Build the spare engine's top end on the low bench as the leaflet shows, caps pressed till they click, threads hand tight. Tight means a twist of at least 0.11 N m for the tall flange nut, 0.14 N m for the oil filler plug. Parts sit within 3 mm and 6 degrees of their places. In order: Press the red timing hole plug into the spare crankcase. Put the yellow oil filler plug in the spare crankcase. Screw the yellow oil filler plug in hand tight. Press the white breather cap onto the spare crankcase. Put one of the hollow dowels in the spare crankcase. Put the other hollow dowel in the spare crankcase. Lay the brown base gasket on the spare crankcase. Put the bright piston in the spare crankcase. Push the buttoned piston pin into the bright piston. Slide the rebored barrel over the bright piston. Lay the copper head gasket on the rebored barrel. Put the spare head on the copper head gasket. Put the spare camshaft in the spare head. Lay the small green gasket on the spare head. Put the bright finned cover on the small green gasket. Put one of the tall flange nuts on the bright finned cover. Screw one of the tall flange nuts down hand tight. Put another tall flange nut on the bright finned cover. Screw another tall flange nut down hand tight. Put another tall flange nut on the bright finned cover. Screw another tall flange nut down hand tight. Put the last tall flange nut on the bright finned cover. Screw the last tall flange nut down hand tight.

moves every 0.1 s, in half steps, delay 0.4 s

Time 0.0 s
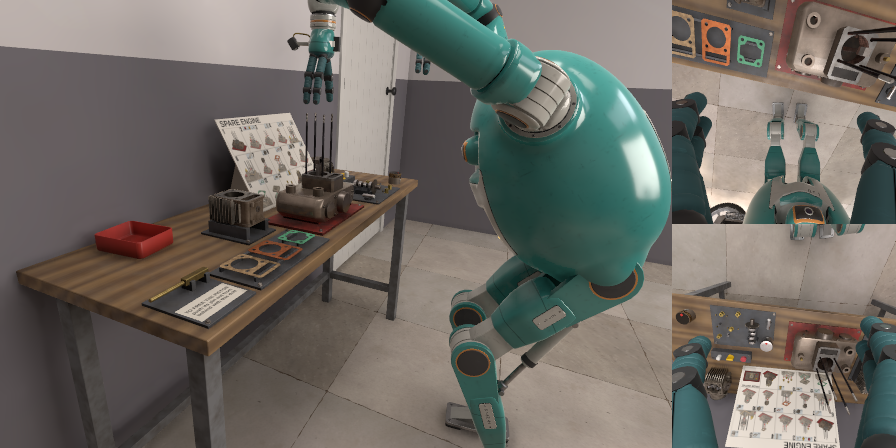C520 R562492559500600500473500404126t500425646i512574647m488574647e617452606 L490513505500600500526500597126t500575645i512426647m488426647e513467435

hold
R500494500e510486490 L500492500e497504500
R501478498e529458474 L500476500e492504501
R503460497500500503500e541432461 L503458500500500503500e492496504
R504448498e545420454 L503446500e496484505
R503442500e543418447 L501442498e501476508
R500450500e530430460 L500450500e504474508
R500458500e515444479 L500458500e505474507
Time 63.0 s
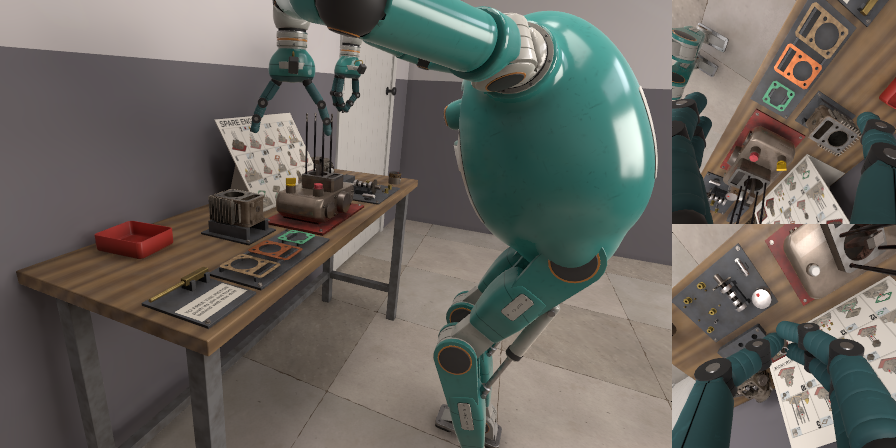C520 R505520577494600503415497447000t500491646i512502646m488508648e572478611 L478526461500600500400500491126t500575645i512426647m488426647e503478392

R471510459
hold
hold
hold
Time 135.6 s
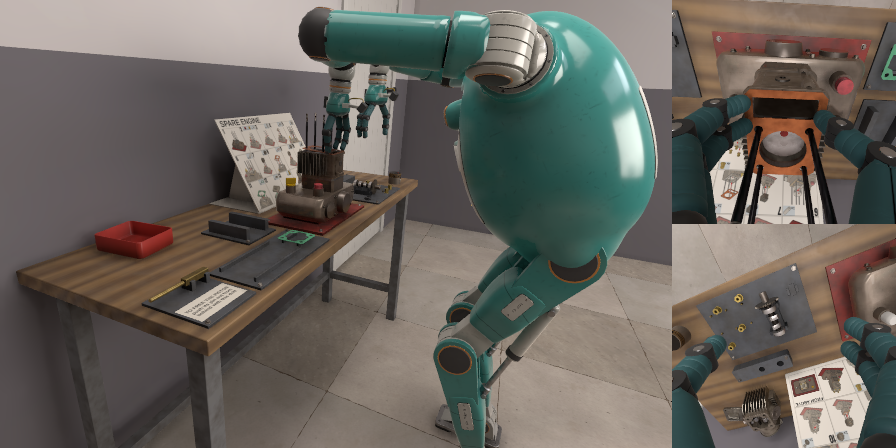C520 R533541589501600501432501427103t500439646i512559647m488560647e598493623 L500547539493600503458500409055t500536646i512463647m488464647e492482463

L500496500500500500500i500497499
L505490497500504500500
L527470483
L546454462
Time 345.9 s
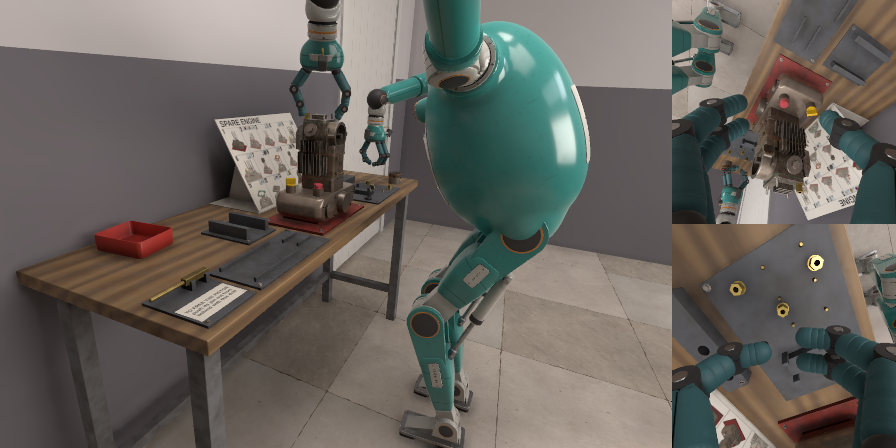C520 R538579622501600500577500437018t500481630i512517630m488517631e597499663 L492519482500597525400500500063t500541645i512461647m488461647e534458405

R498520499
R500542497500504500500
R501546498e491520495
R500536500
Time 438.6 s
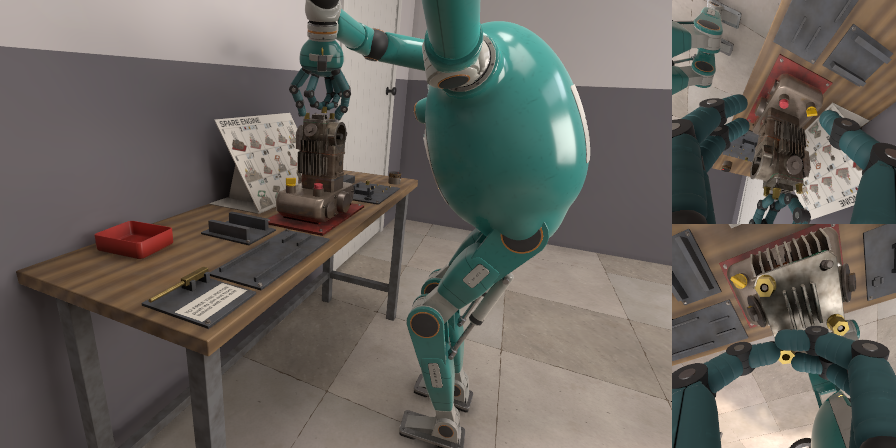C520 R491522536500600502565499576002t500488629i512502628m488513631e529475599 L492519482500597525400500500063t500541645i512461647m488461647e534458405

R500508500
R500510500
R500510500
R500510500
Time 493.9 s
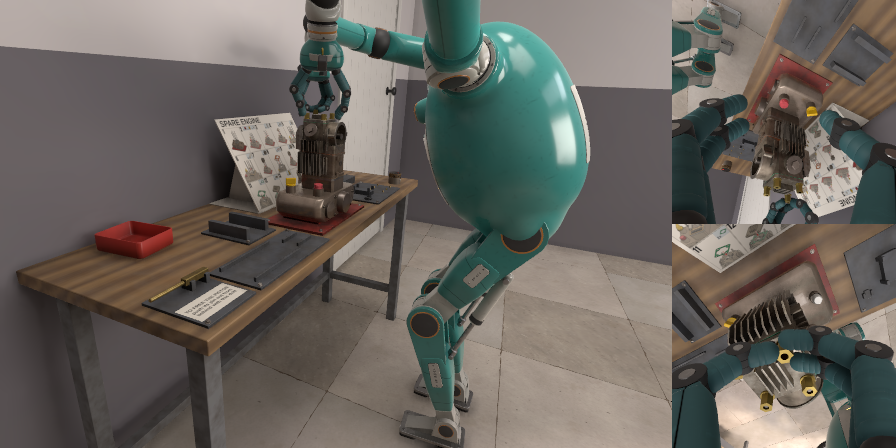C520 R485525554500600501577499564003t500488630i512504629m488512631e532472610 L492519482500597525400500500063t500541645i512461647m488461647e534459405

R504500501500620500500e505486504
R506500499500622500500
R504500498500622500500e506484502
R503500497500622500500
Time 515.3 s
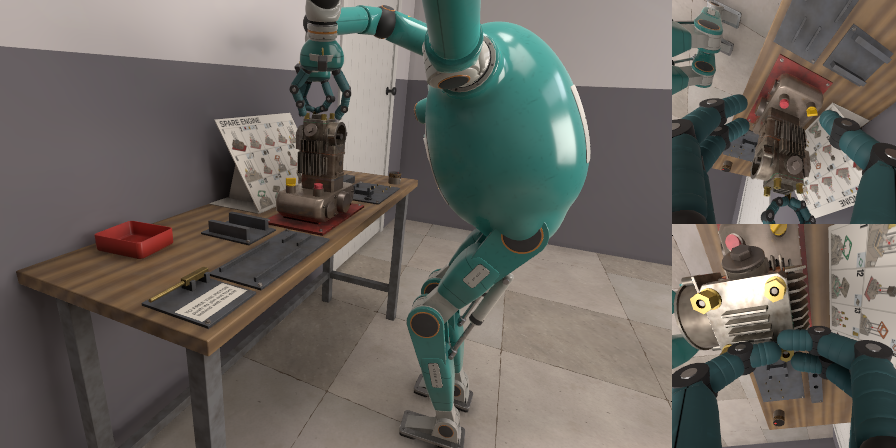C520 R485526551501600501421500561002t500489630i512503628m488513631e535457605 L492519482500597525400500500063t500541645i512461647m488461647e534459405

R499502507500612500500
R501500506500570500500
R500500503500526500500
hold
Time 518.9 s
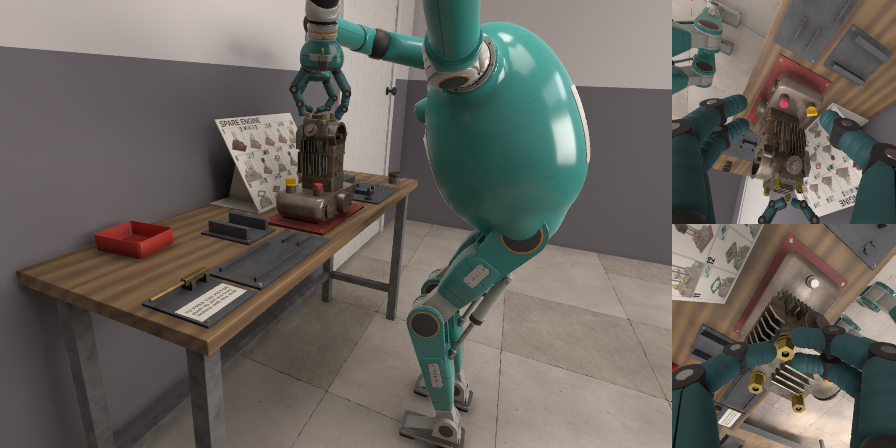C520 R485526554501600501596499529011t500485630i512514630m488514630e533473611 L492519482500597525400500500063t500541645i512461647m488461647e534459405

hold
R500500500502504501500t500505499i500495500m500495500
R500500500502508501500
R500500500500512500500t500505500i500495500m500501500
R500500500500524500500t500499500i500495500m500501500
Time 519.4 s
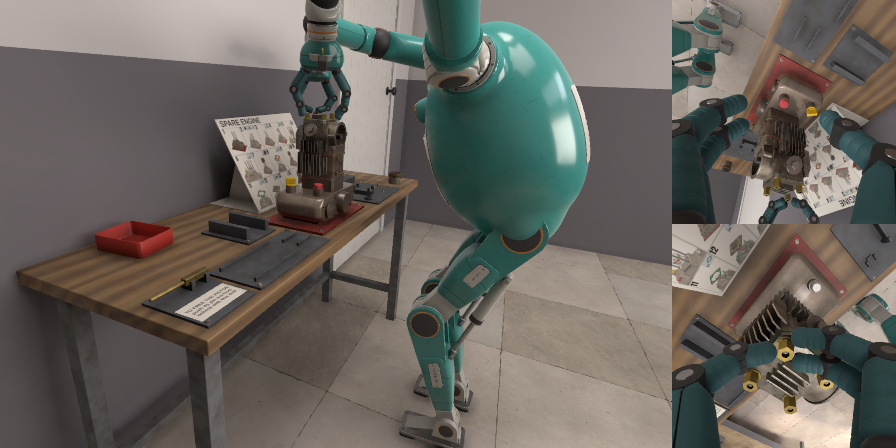C520 R485526554501600501594499534011t500485630i512514630m488514630e533472611 L492519482500597525400500500063t500541645i512461647m488461647e534459405

R503502503500562500500i500495500
R506502502500600500500t500501499i500500499m500497499e505490507
R507500501500618500500t500504498i500500498m500496498
R504500498500620500500
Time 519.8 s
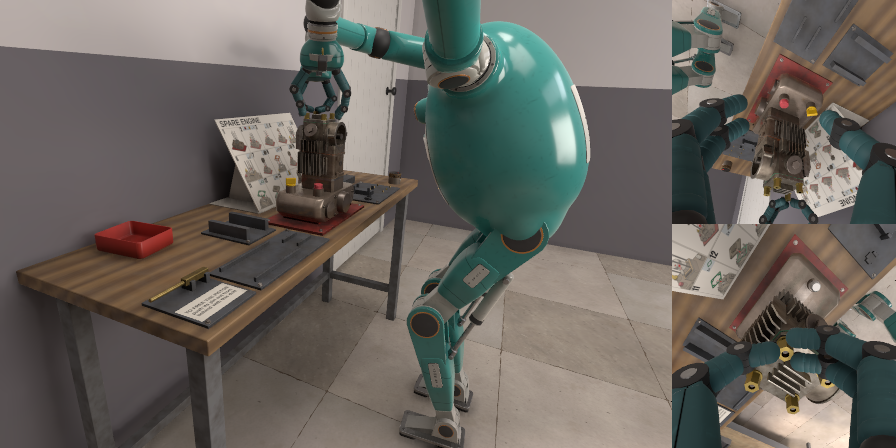C520 R485525554500600501596500527005t500489630i512509631m488513631e533472611 L492519482500597525400500500063t500541645i512461647m488461647e534459405

R504500495500620500500i500499499m500495498e504488501
R505500497500620500500t500504498
R505500497500620500500i500498500m500495498e504482498
R504500495500622500500t500505497m500494497
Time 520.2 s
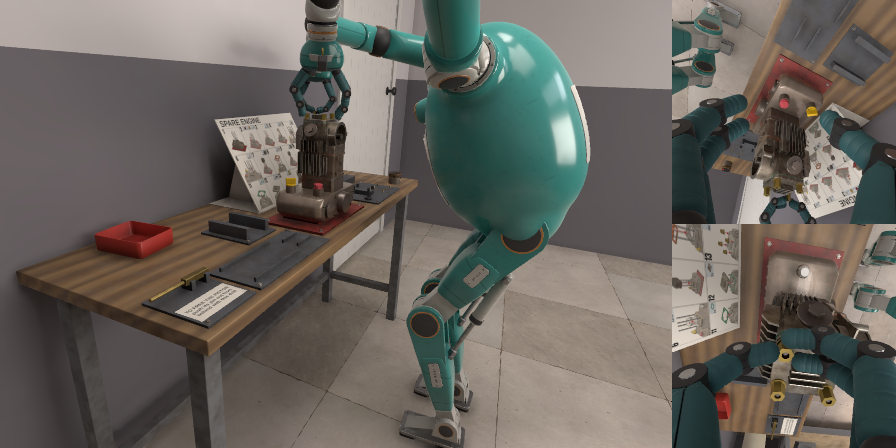C520 R486526554500600502594500466005t500488630i512507630m488514631e533470611 L492519482500597525400500500063t500541645i512461647m488461647e534459405

R502500494500622500500e504482495
R501500493500620500500t500506496i500498499m500493496
R498500493500620500500t500506497
R498500493500622500500e502484491
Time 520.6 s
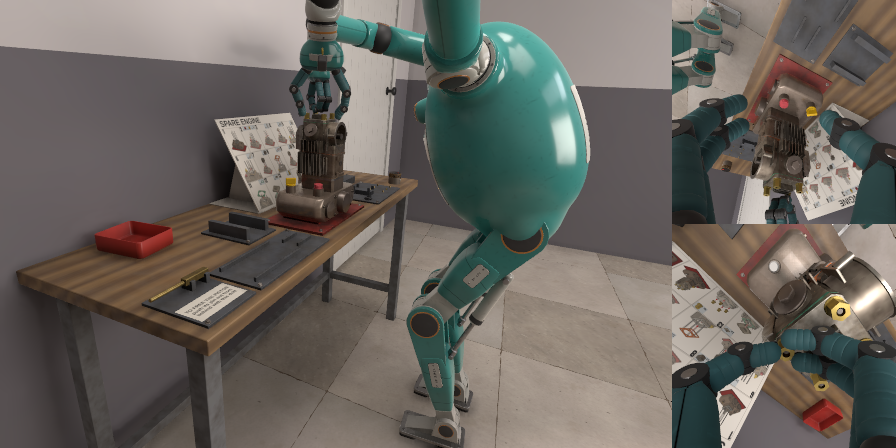C520 R487526553500600501523501403003t500489629i512505629m488513631e534467611 L491519482500597525400500500063t500541645i512461647m488461647e534459405

R495500493500620500500m500492497
R494500495500622500500e504476488
R493500497499622502500
R493502499499620502500
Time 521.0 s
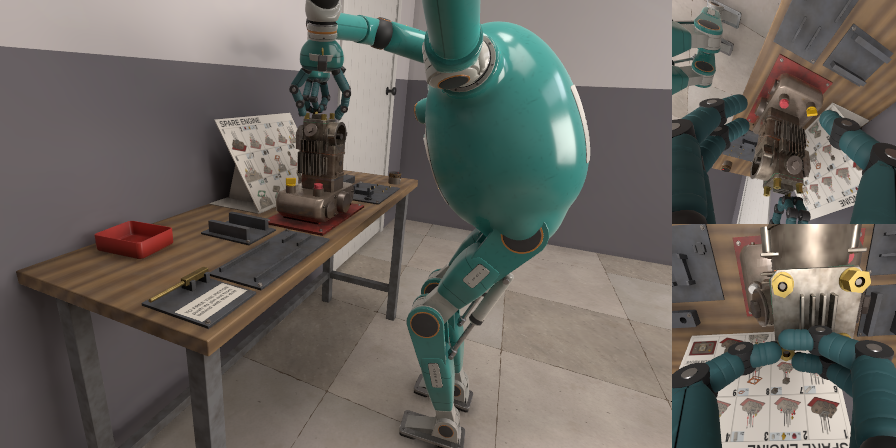C520 R487526552501600501438502421002t500489629i512504628m488513631e534463609 L492519482500597525400500500063t500541645i512461647m488461647e534459405

R493502499500620500500e502482488
R493502502500620500500
R493502502500620500500
R493502505500620500500e504480488
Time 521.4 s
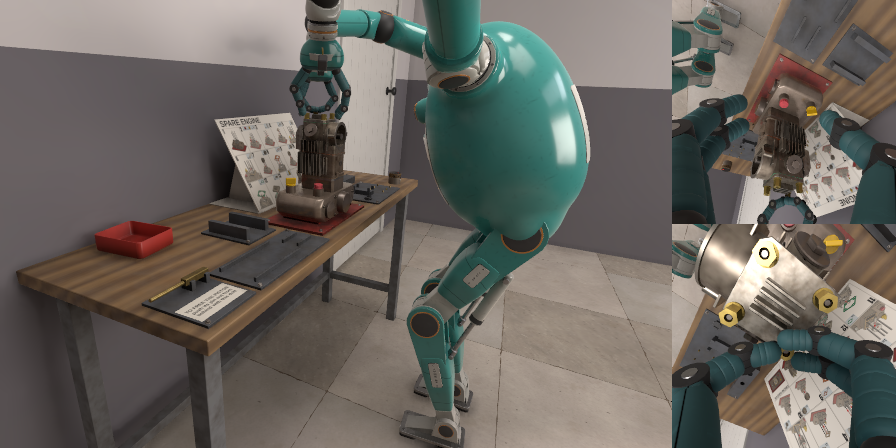C520 R487526551501600501401501488002t500489630i512503628m488513632e535460607 L492519482500597525400500500063t500541645i512461647m488461647e534459405

R495502506500622500500e507474488
R495502506500622500500e508472486
R497502507500620500500
R499500507500614500500
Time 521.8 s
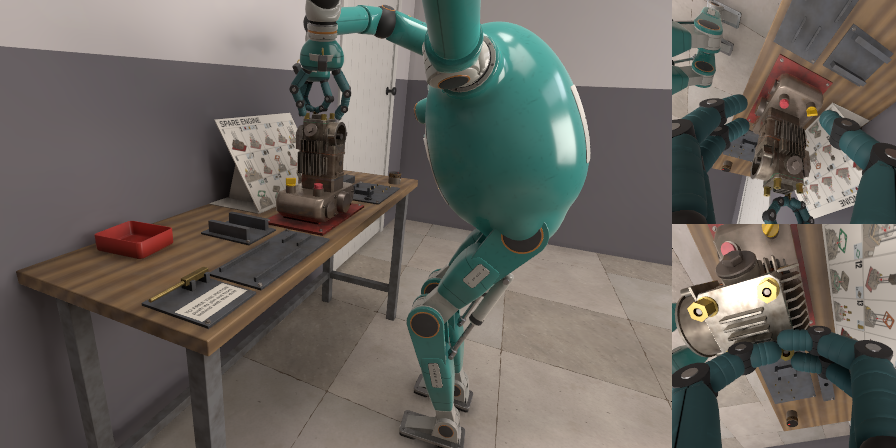C520 R485526552500600501428500569002t500489630i512503628m488513632e535456605 L492519481500597525400500500063t500541645i512461647m488461647e534459405

R501500506500572500500
R500500503500526500500
hold
hold
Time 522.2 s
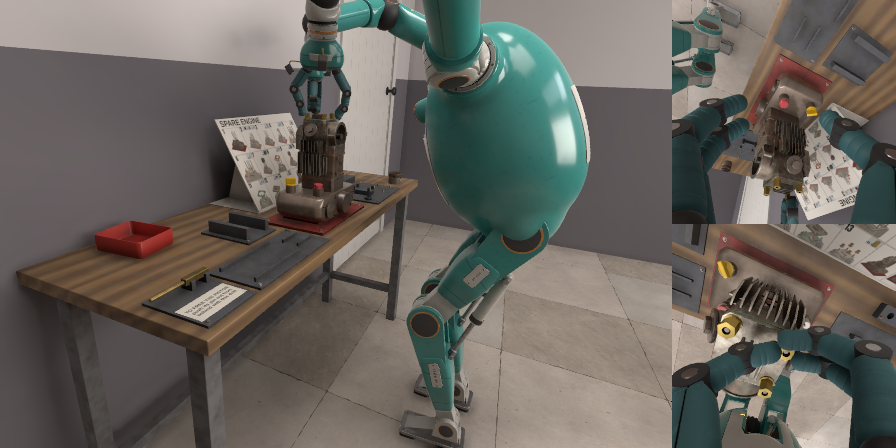C520 R485526553500600501520499598002t500489630i512503628m488513632e538450602 L492519481500597525400500500063t500541645i512461647m488461647e534459405

R499500502500488500500t500505497m500494497
R500500500500470500500t500502499m500498499
R500500497500434500500t500499500i500501500m500501500
R501500496500400500500t500498500i500502500m500502500e494518508
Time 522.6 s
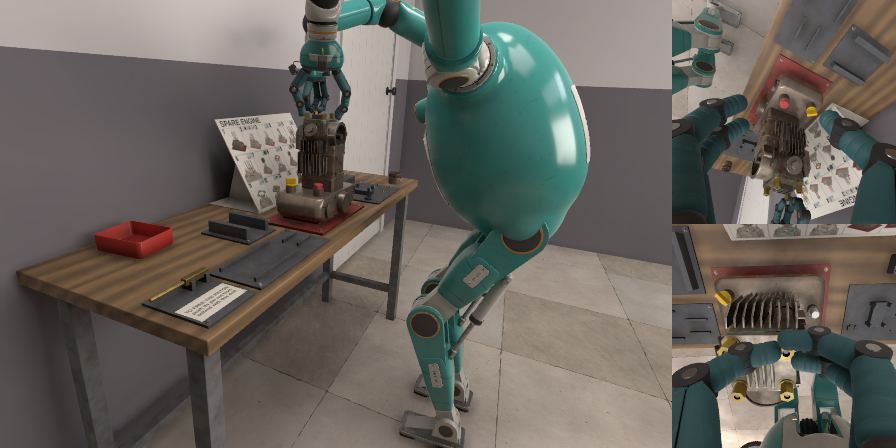C520 R485526553500600501540499592002t500489630i512503628m488513632e538449602 L492519481500597525400500500063t500541645i512461647m488461647e534459405

R501502496500384500500t500496500i500504500m500504500
R504500495500378500500i500504500e492522509
R504500495500380500500i500506501m500501500
R504500495500378500500i500505501m500499499e495518509
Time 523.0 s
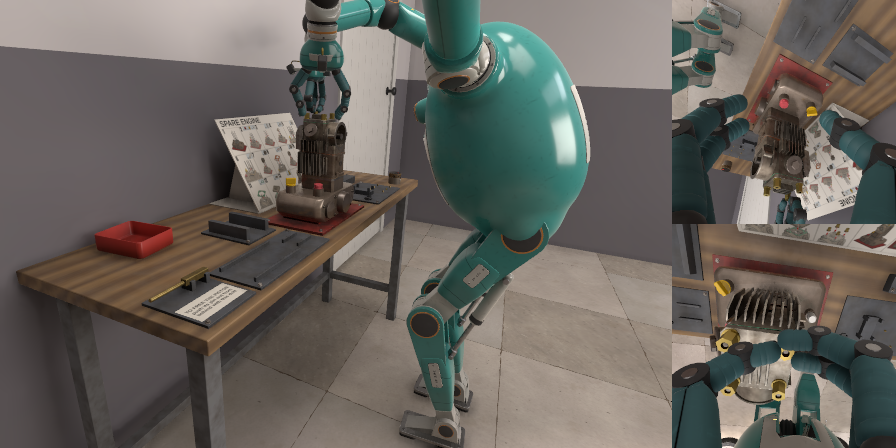C520 R485526553500600501506499600003t500489630i512504628m488513632e537452603 L491519482500597525400500500063t500541645i512461647m488461647e534459405

R505502497500378500500i500505501m500498499
R507500498500378500500i500503501m500498499
R506500502500380500500i500502502e495518509
R506500502500380500500
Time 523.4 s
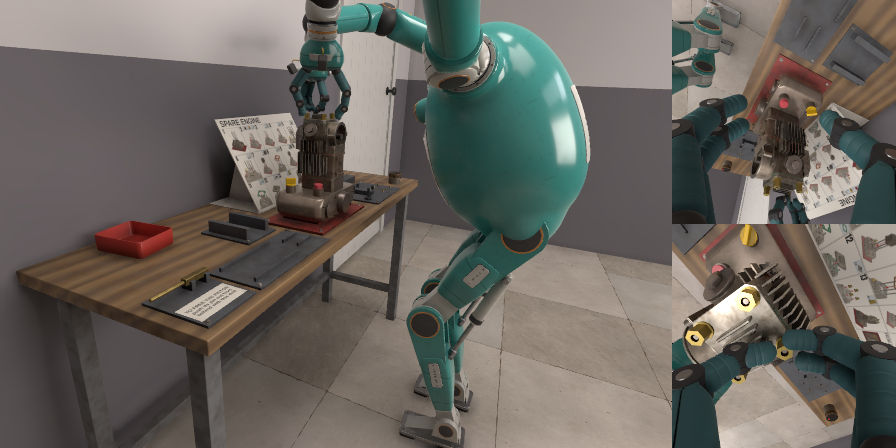C520 R485526552501600501427500568010t500485630i512509628m488516632e535457605 L492519482500597525400500500063t500541645i512461647m488461647e534459405

R506498502500378500500t500500499i500501501e498514509
R505500504500378500500
R502502504500380500500
R502504504500378500500e497518507
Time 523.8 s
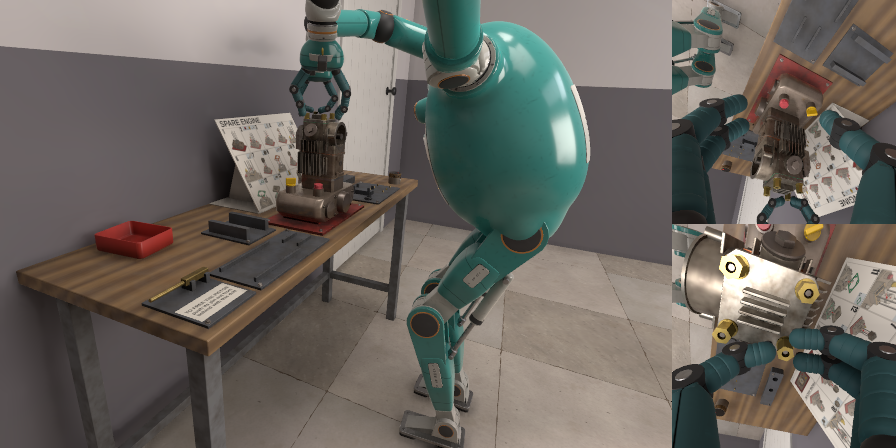C520 R486526552501600501400501496011t500485630i512512630m488515631e535460607 L492519482500597525400500500063t500541645i512461647m488461647e534459405

R502500504500378500500
R501498506500380500500
R499498507500380500500e497510503
R498500506500378500500
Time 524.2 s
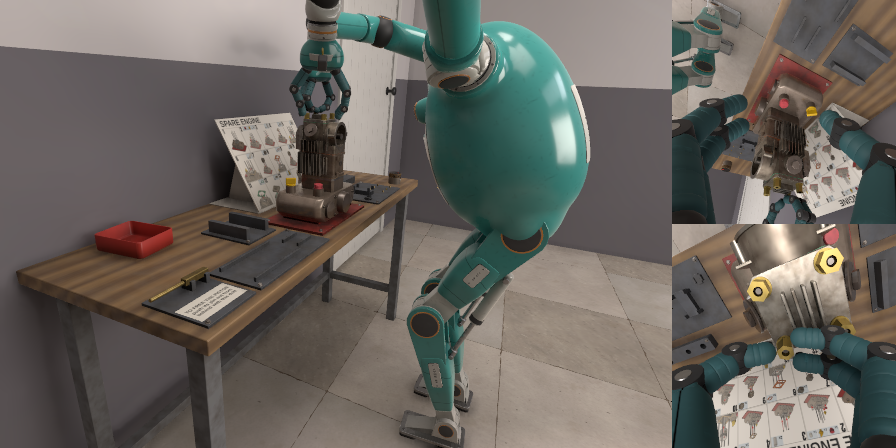C520 R487526552500600501440501420012t500485629i512513631m488514631e534464610 L492519482500597525400500500063t500541645i512461647m488461647e534459405

R496500505500378500500
R495502503500380500500e497512500
R494500501500380500500
R494500501502378501500
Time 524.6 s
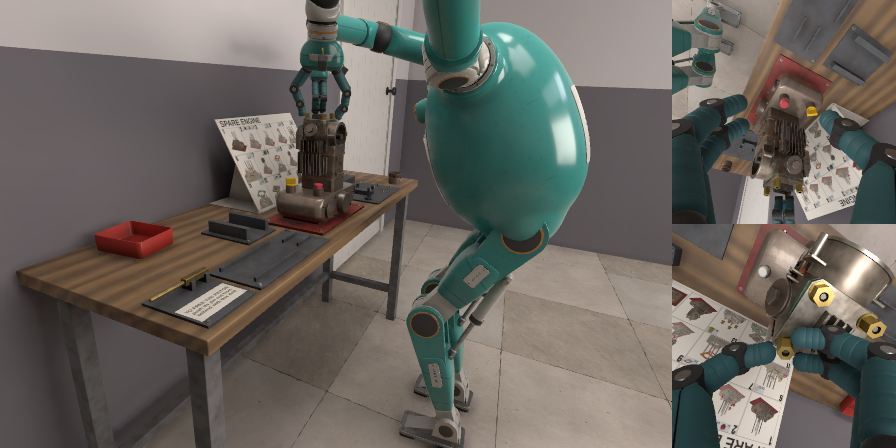C520 R487525554500600501536501407012t500485629i512513631m488514631e534468611 L492519482500597525400500500063t500541645i512461647m488461647e534459405

R494502501502380501500
R496500499500388500500e498508499
R496500499500428500500
hold
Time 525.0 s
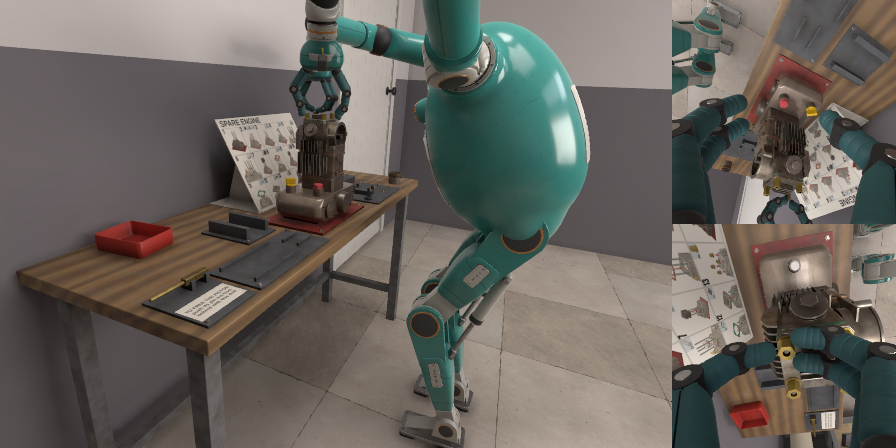C520 R486525554500600501595500469012t500485629i512513631m488514631e533471611 L492519482500597525400500500063t500541645i512461647m488461647e534459405

R500500500500496500500
hold
Rt500504500i500496500m500496500
R500500500500504500500t500505500i500495500m500495500
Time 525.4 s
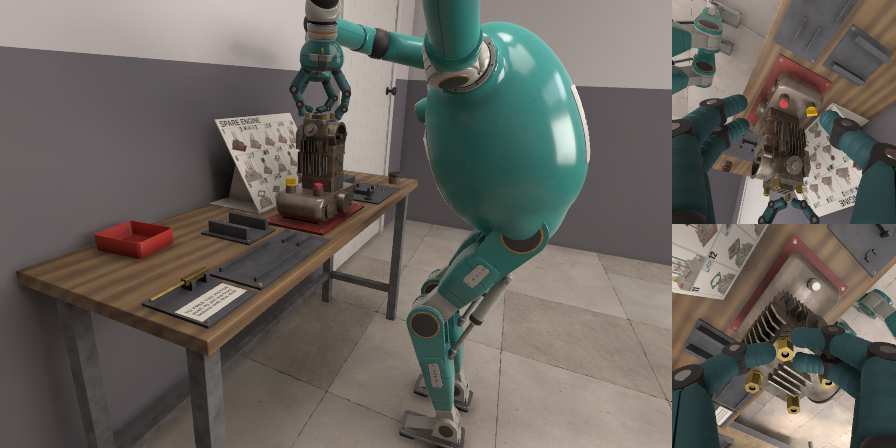C520 R485525554500600501594500533012t500485629i512513631m488514631e533472611 L492519482500597525400500500063t500541645i512461647m488461647e534459405

R500500500500508500500i500495500m500495500
R500500500500512500500t500504501i500495500m500500499
R500502500500524500500t500499500i500495500m500500499
R503502500500562500500t500501498i500499499m500496498
R507502501500600500500t500503497i500499498m500494498e503486503
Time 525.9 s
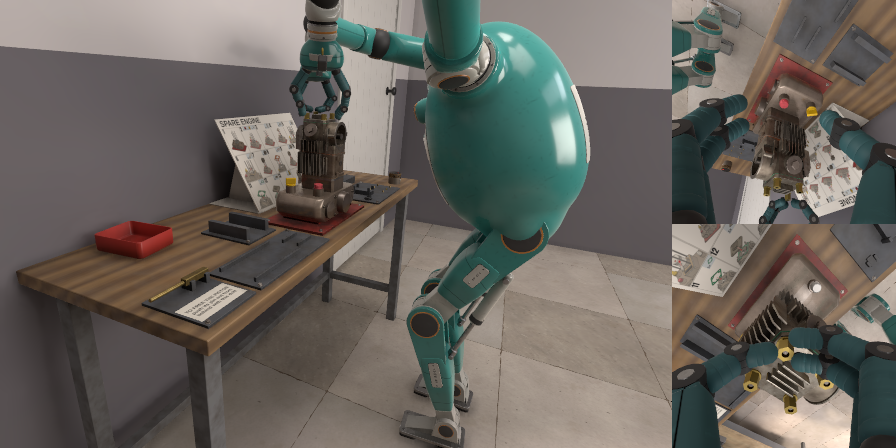C520 R485525554500600501594499533007t500488629i512511631m488513631e533473611 L492519482500597525400500500063t500541645i512461647m488461647e534459405

R507500501500618500500t500502498m500495499
R506500499500620500500t500503498m500495498
R504502498500620500500t500504498e503488500
R504502498500620500500t500505498i500499500m500494498
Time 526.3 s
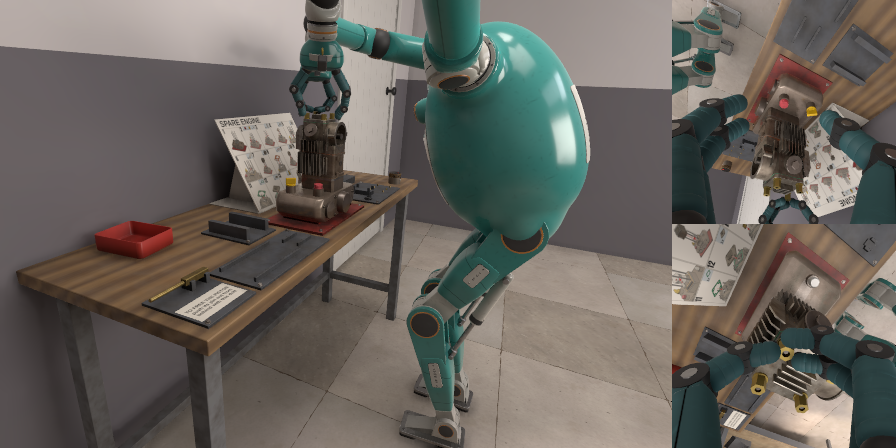C520 R486526554500600501600500509004t500488630i512506631m488513631e533472611 L492519482500597525400500500063t500541645i512461647m488461647e534459405

R504502495500622500500t500505497m500494497
R504502495500622500500e501484493
R502502494500622500500t500506496i500498499m500492496
R499502494498620499500e500482490
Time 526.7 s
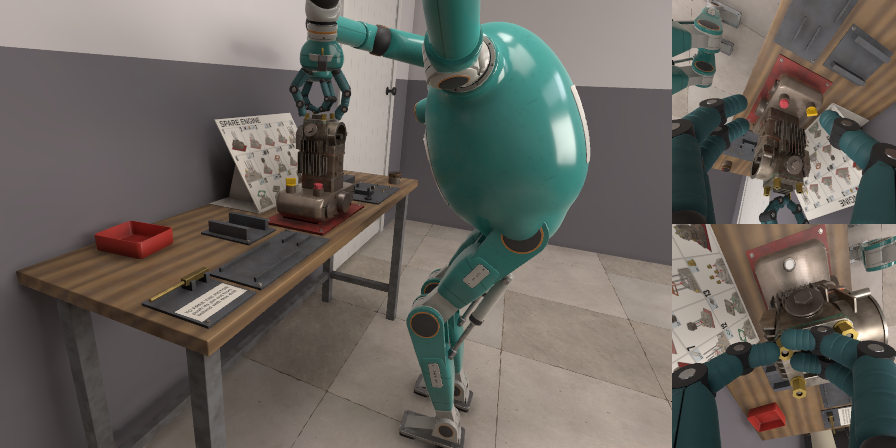C520 R487526554500600501563501422004t500488629i512506629m488513631e534469611 L492519482500597525400500500063t500541645i512461647m488461647e534459405

R499500494498622499500
R497500495500622500500
R497500495500622500500e500482487
R495500496500620500500
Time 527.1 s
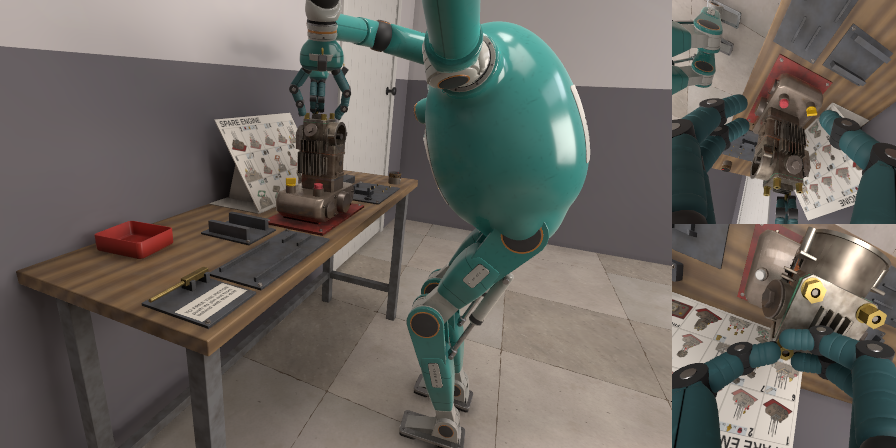C520 R487526553500600502489502401003t500489629i512505629m488513631e534466611 L491519482500597525400500500063t500541645i512461647m488461647e534459405

R494500498500620500500e502482488
R494500498500622500500
R494500501500622500500e505478491
R493500502500620500500
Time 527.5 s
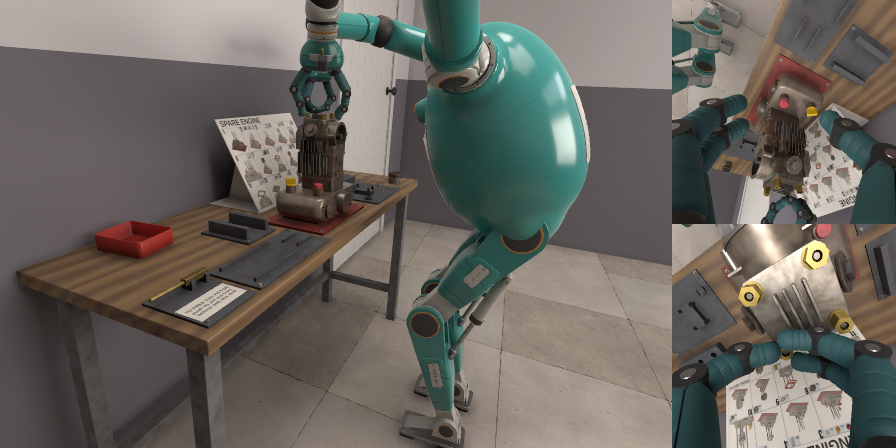C520 R487526552500600501416501446002t500489629i512503628m488513631e534463609 L492519482500597525400500500063t500541645i512461647m488461647e534459405

R495500503500620500500
R495500503500620500500e509476492
R496500505500622500500
R498500506502622501500
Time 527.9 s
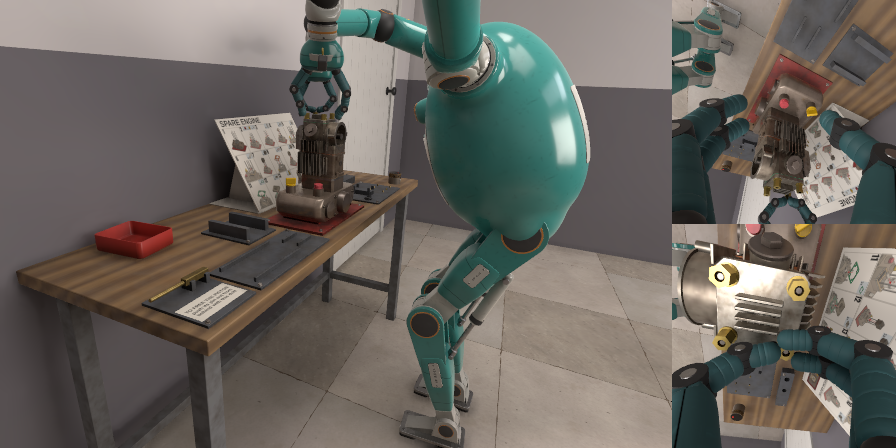C520 R486526551501600501409500542002t500489629i512503628m488513631e535458606 L492519482500597525400500500063t500541645i512461647m488461647e534459405

R498500506502620501500e507476488
R499500507500612500500
R499500504500572500500
R500500503500528500500
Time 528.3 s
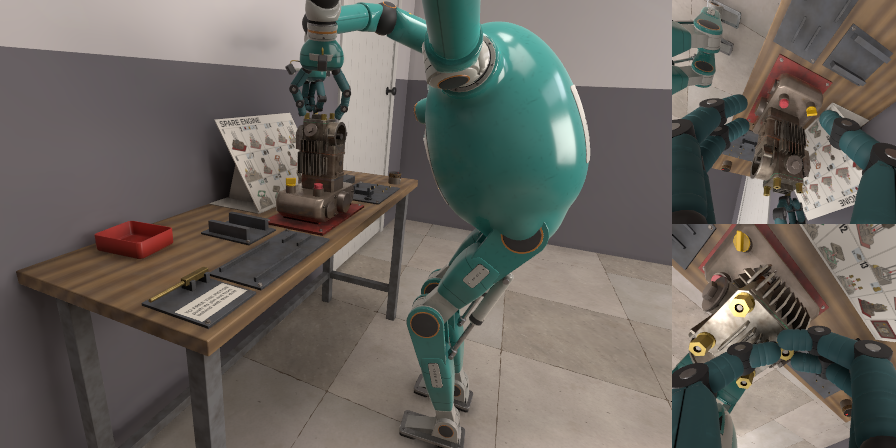C520 R485526552501600501465500594002t500489629i512503628m488513631e536454604 L492519482500597525400500500063t500541645i512461647m488461647e534459405

hold
hold
R500500500500488500500t500504498m500493497
R500500500500470500500t500502499m500498499
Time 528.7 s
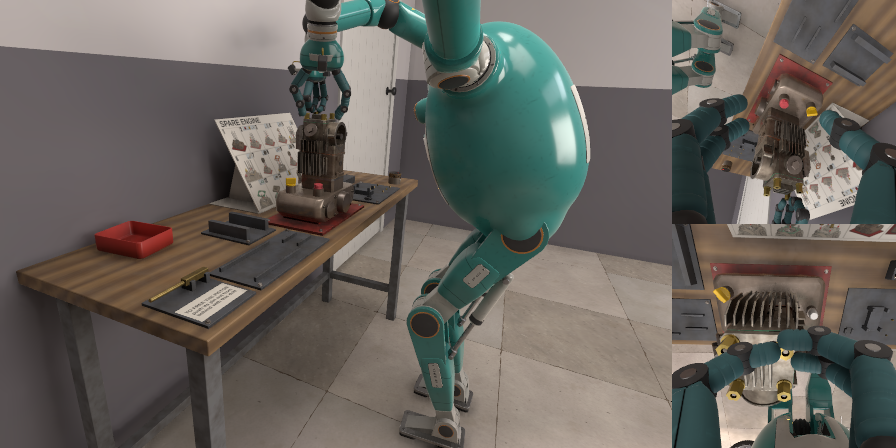C520 R485526553501600501540499592002t500489629i512503628m488513631e538450602 L492519481500597525400500500063t500541645i512461647m488461647e534459405

R500500497500434500500t500499500i500501500m500501500e498510506
R501500496500400500500t500498500i500502500m500503500
R501500496500382500500t500496500i500504500m500504500e492522509
R502500494500380500500m500503500
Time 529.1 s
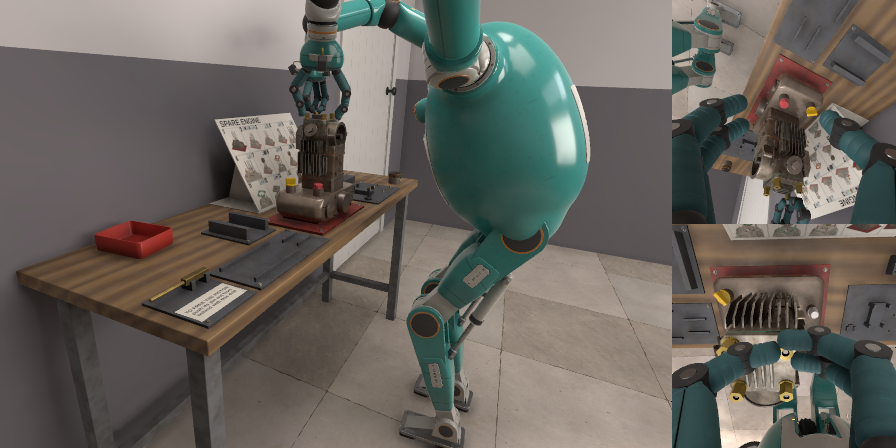C520 R485526553500600501537499593002t500489629i512503628m488513632e537450603 L492519481500597525400500500063t500541645i512461647m488461647e534459405

R504500495500378500500t500498500i500507501m500500499
R505500497500378500500i500506502e494520511
R504500498500380500500i500506502m500498500
R505500497500380500500e497516507
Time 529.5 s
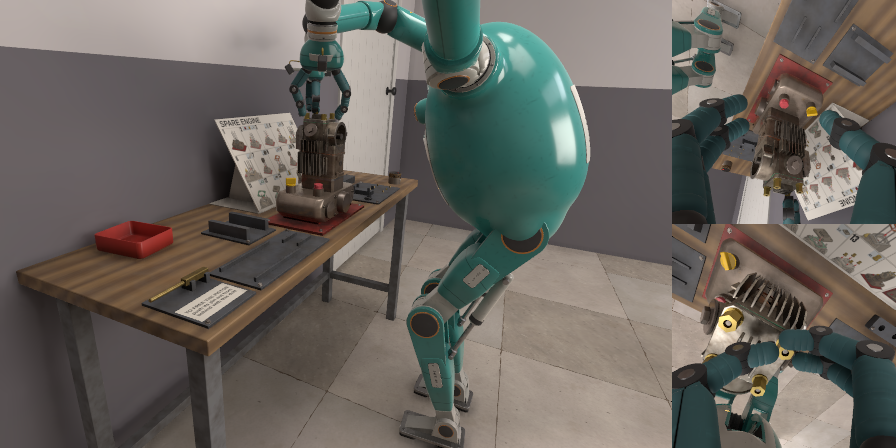C520 R485526552500600501463499593007t500486630i512506628m488515631e536455605 L492519482500597525400500500063t500541645i512461647m488461647e534459405

R506502499500380500500m500499500
R506500502500378500500
R506500502500380500500e498514509
R505500504501378498500
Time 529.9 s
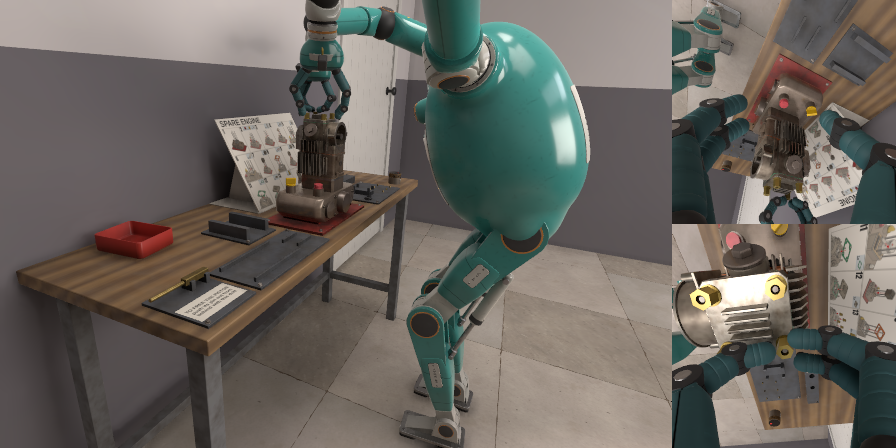C520 R486525551500600501404500530012t500485629i512512630m488515631e535459607 L492519482500597525400500500063t500541645i512461647m488461647e534459405

R502500504500380500500
R503502505500380500500e498516509
R501500506500380500500
R501500506500378500500
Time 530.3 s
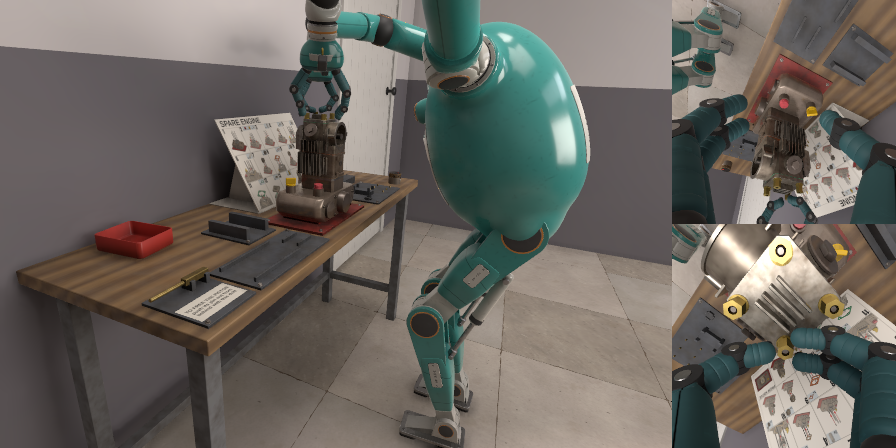C520 R487526552500600501412501453012t500485629i512513630m488514631e534462609 L492519482500597525400500500063t500541645i512461647m488461647e534459405

R499502504500378500500e496518505
R499500504500378500500
R496500505502380501500e497510500
R495500503502378501500
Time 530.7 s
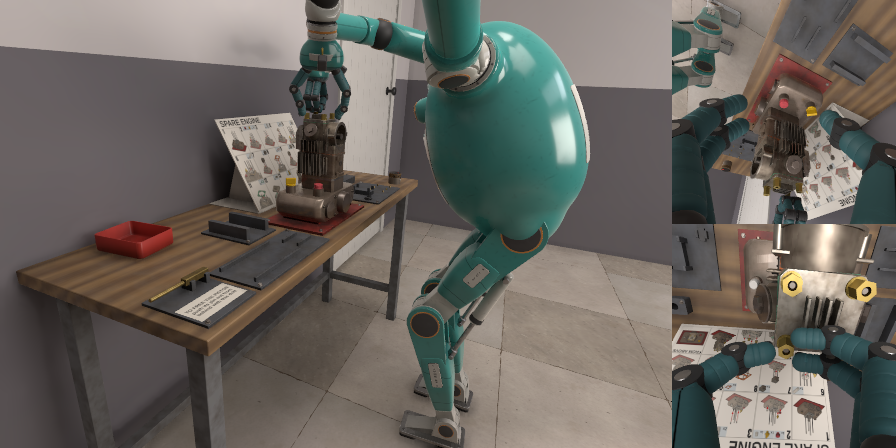C520 R487525553500600501480501402012t500485629i512513630m488514631e534466611 L491519482500597525400500500063t500541645i512461647m488461647e534458405

R496500502500380500500
R494502501500378500500e495510496
R493500499500380500500
R494498501500388500500
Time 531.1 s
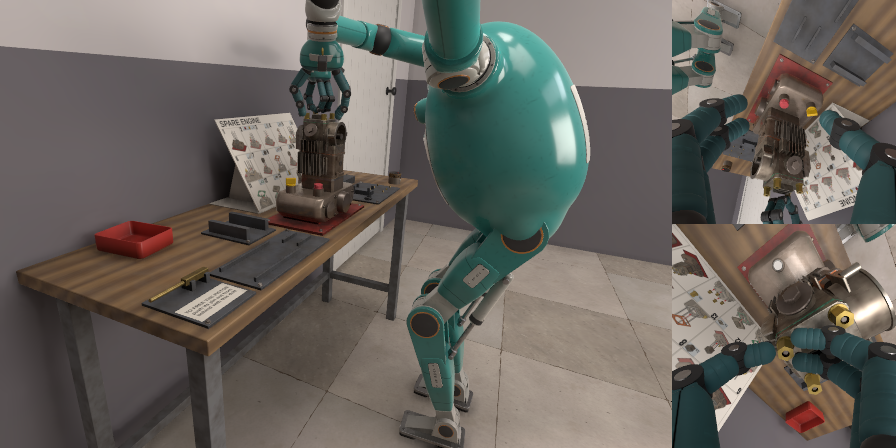C520 R487526554500600501565501424012t500485629i512513630m488514631e534469612 L492519482500597525400500500063t500541645i512461647m488461647e534459405

R497500500500430500500
R498500499500472500500
hold
hold
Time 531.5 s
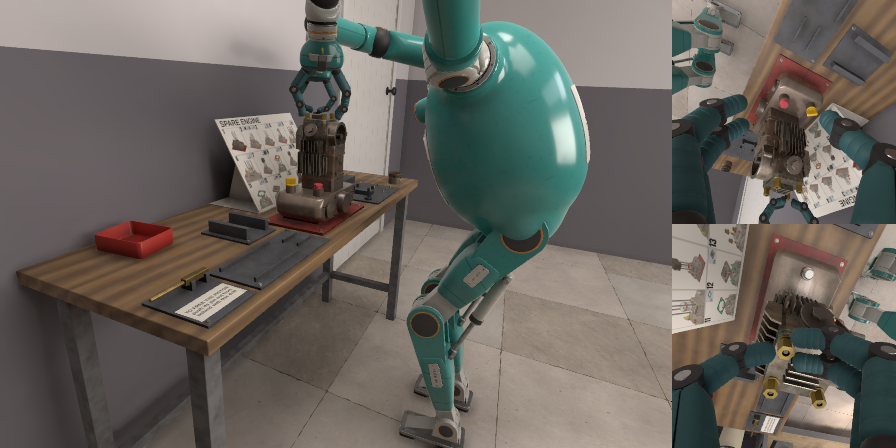C520 R486526554500600501600500503012t500485629i512513630m488514631e533472611 L492519482500597525400500500063t500541645i512461647m488461647e534459405

R500500500500504500500t500505500i500496501m500495500
R502500501502508501500
R502500501502514501500t500505500i500495500m500495500
R500500500500524500500t500501500i500495500m500500499
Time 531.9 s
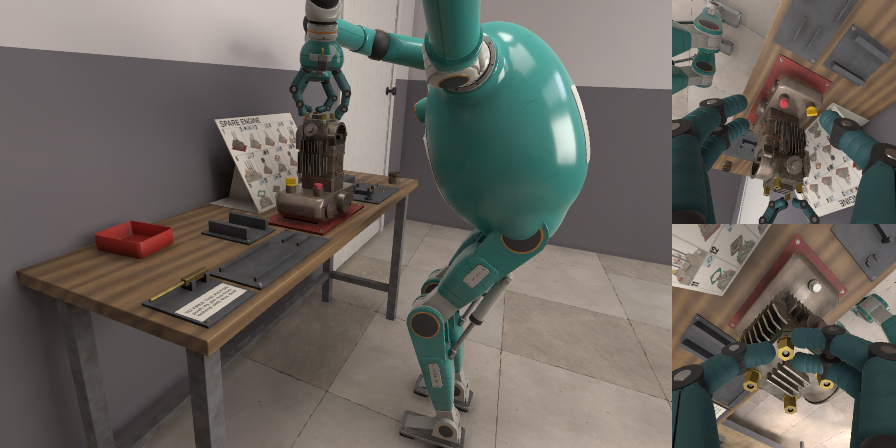C520 R485526554500600501594499534012t500485629i512513630m488514631e532473611 L492519482500597525400500500063t500541645i512461647m488461647e534459405

R502502501500554500500t500499500i500495500e503490503
R504502501500584500500t500503498i500498499m500495498
R504502501500600500500t500510493i500494495m500489495
R504502501500604500500t500516488i500490492m500484492e503490503
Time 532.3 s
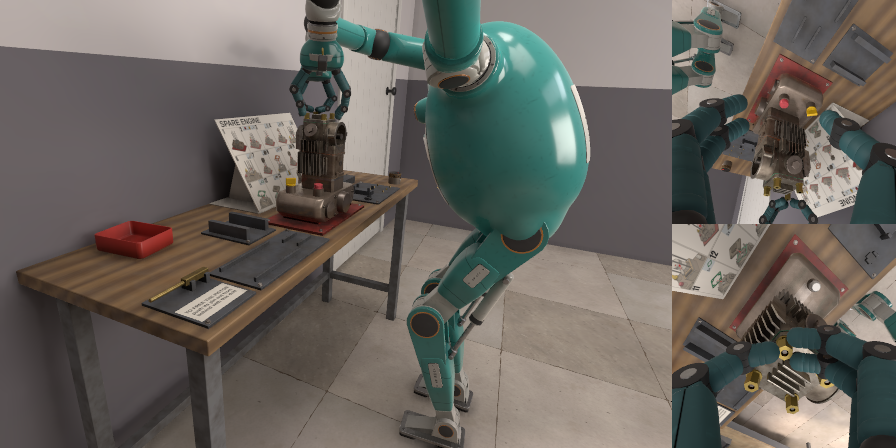C520 R485525554500600501596500526005t500488630i512509631m488512632e533473611 L492519482500597525400500500063t500541645i512461647m488461647e534459405

R504502498500602500500t500518486i500489492m500482490
R504500498500602500500t500518486i500492495m500481489
R504500495500602500500t500518487i500495498m500480489e503486497
R504500495500604500500i500495498
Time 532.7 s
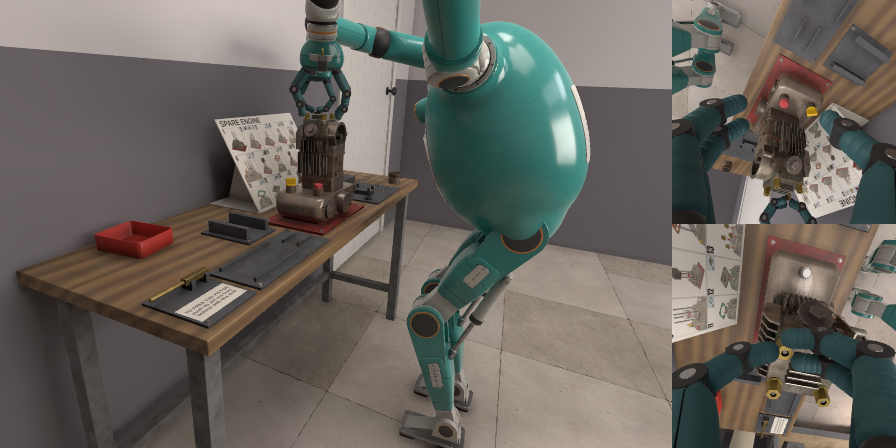C520 R486526554500600501597500475004t500488630i512505629m488513631e533472611 L492519482500597525400500500063t500541645i512461647m488461647e534459405

R504500495500604500500t500518487m500479488
R502502494500602500500e503488497
R501502493500602500500
R501502493500600500500e501486493
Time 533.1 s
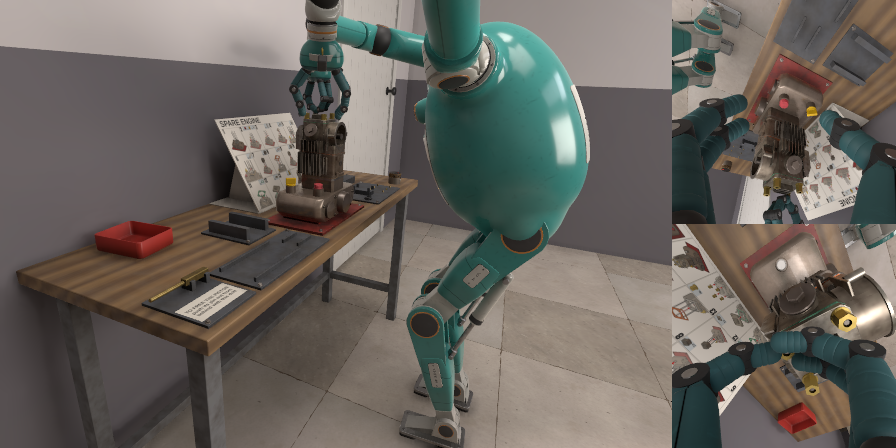C520 R487526554500600501553501415000t500490629i512499625m488513632e534469611 L491519482500597525400500500063t500541645i512461647m488461647e534459405

R499502494500586500500i500494497m500478487
R498502496500568500500
R498502496500562500500
R498502496500560500500e499490492
